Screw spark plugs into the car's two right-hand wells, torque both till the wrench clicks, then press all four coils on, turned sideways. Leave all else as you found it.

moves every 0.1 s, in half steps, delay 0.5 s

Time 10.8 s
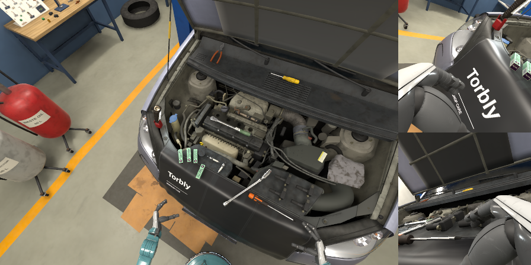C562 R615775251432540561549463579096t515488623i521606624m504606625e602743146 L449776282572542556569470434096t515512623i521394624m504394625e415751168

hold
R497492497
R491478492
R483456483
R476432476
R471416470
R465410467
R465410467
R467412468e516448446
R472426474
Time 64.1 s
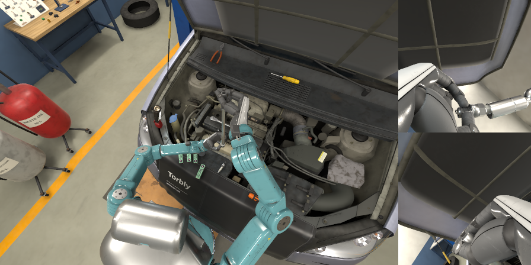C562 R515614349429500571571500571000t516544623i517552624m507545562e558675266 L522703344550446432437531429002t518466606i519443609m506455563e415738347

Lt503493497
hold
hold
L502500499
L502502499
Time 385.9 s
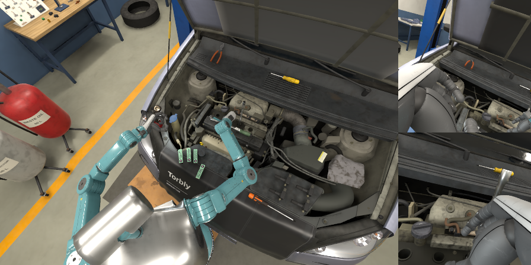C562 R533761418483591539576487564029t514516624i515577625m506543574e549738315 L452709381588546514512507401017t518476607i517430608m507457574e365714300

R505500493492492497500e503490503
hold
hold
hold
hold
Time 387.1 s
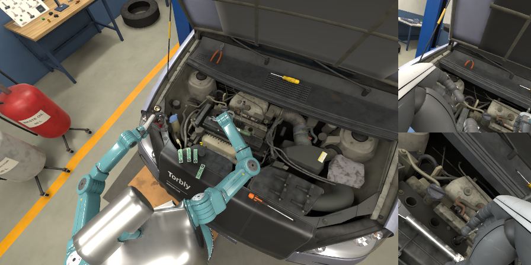C562 R536763411500600500549500587033t515514625i515581626m506543578e551725322 L452709381588546514512507401017t518476607i517430608m507457574e366714300

Rm499510500
Rm499506500
hold
hold
hold
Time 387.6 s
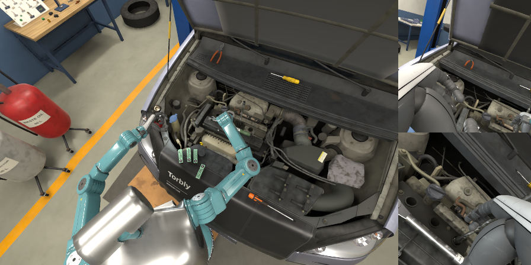C562 R536763411500600500549500587096t515489623i521605624m505598625e551725322 L452709381588546514512507401017t518476607i517430608m507457574e366714300

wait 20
R501504502t500509501i500490502m500495500
R504510505t500514501i500484502m500489500
R508518509t500514501i500484501m500488500
R512522511t500512500i500489500m500488500
R512524511t500512500i500489500m500488500
R512526511t500512500i500488500m500488500
R513528512502500499500t500512500i500488500m500488500
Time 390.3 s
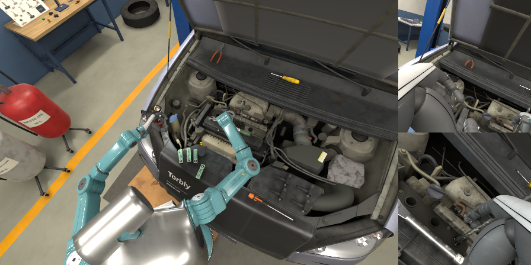C562 R536764412500600500549500587093t515493624i521600625m504603625e551725322 L452709381588546514512507401017t518476607i517430608m507457574e366714300

R515528514t500510500i500495500m500488500
R512528514t500499500m500499500
R511528512t501509498i499491498m500497499
R509528511t500501500i500497500m500497500
R508530512t501507499i500495499m500496499
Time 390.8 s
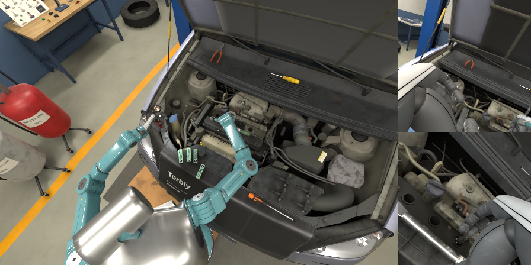C562 R539770414499600500549500587052t515513625i521578626m504583625e549727323 L452709381588546514512507401017t518476607i517430608m507457574e366714300

R506530510t502520495i500488497m500491498
R505530509t500501500i500501500m500499500
R502528506t499493501i500506501m500500501
R503528503i500509502
R501528502
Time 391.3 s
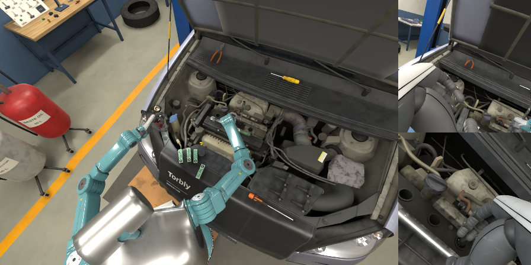C562 R542777418500600500549500587035t515522624i521570625m504575625e546730324 L452709381588546514512507401017t518476607i517430608m507457574e366714300

R500526500
R500518500
R500512500
hold
R500504500
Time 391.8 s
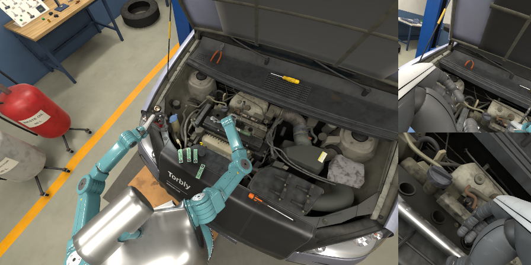C562 R543785420500600500549500587034t515522624i521572625m504572625e543733326 L452709381588546514512507401017t518476607i517430608m507457574e366714300

hold
R500500500
Rt500502500i500497500m500498500
R500500500t500504500i500495500m500495500
Rt500504500i500495500
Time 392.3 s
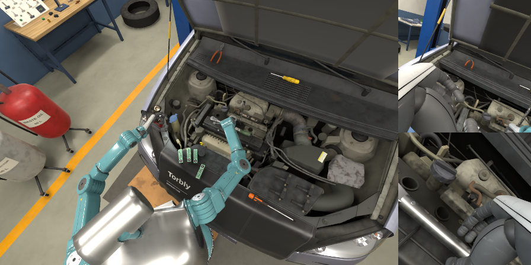C562 R543789420500600501549500587035t515521624i521572625m504572625e542734326 L452709381588546514512507401017t518476607i517430608m507457574e366714300

Rt500504500i500495500m500495500
Rt500503500i500495500m500495500
Rt500503500i500495500m500495500
Rt500503500i500495500m500495500
Rt500503500i500495500m500495500
Rt500504500i500495500m500495500
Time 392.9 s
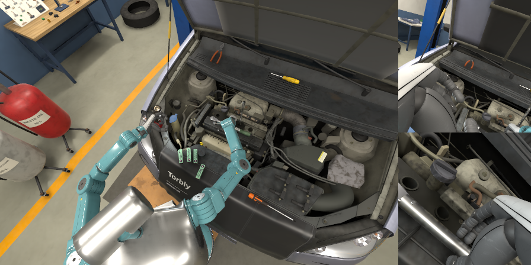C562 R543789420500600501549500587028t515524624i521568625m504568625e542734326 L452709381588546514512507401017t518476607i517430608m507457574e366714300

Rt500504500i500499500m499500500
Rt501507499i500494498m500498499
Rt502522492i499484493m500492496
Rt504535483i498475488m501487493
R500500500t505538481i498473487m501486493
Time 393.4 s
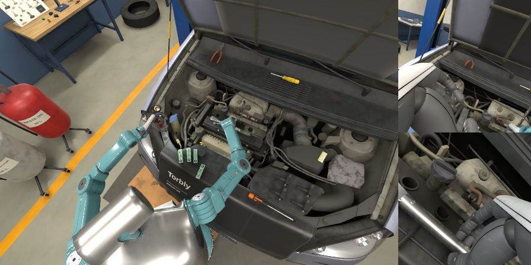C562 R543789420500600501549500587017t515529624i521561626m504561625e542734326 L452709381588546514512507401017t518476607i517430608m507457574e366714300

Ri498473487m501485494
hold
Rt504537481i498473486m500486493
hold
hold
hold
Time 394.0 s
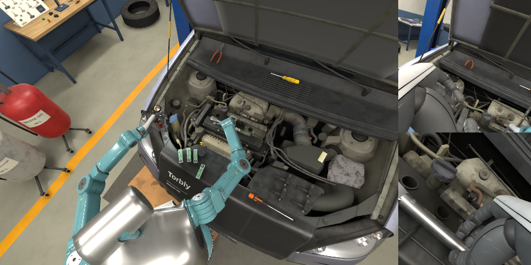C562 R543789420500600500549500587011t516532624i523558625m504559625e542735326 L452709381588546514512506401017t518476607i517430608m507457574e366714300

R502498499
hold
R502496499499500498500
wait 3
Lt500500501i500499502
Lt500505508i498492510
Lt501518516i497479516
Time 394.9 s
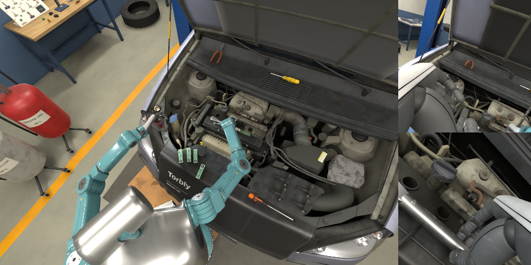C562 R543789420500600500549500587011t515532624i520558625m504559625e542734326 L452709382588546514512506401017t518476607i517430608m507457574e366714300

Lt499529515i499472513
Lt498529507i500478505
Lt499518501
Lt499507500i501494499
Lt499503499
hold
Lt499501500
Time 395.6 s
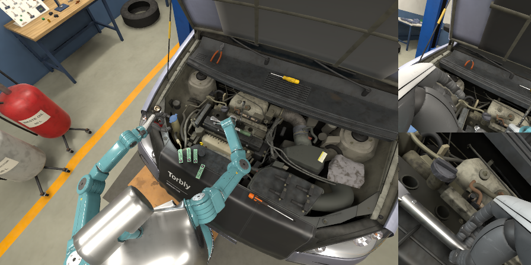C562 R543789420501600500549500587011t515532624i520558625m504559625e542734326 L452709382588546514512506401046t518493622i514408624m507457574e366714300

hold
hold
hold
hold
R500490500 L495496497502498499500t500493502i499510502
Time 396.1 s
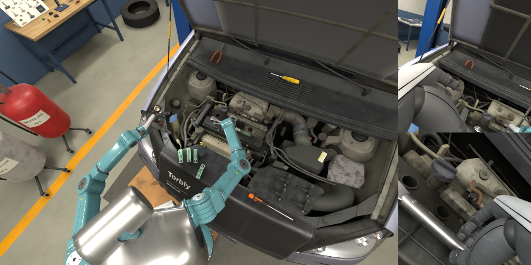C562 R543789420501600500549500587011t515532624i520558625m504559625e542734326 L452709382588546514512506401071t516512623i516394624m507457574e366714300

R500482500 L488492492502496499500t500488502i499515502
R500466500 L478486487502494496500t500487501i499515501
R499450496 L471482483502492496500t500490500i500511500
R498426494 L467478478502490493500i500510500
R495410491 L465476478502488493500t500495499i500511500
R494394487 L465478478502488493500t500491500i500510500
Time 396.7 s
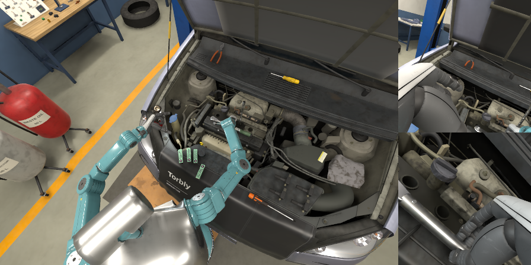C562 R543789419501600500549500587011t515532624i520558625m504559625e542734326 L452709381588545514512507401069t515511623i515397625m507457574e365714300

R488388484501500502500 L465476478503490495500t500490500i500505500
R483388483507500505500e526460493 L465476478503490495500t500491500i500506500
R470394484514500507500e526464488 L465478478502488493500t500491500
R453404483526502512500e531472475 L465478478502488493500t501499499i501505499
R436414482540502518500 L465476478503490495500t501485497i502517496m500500498
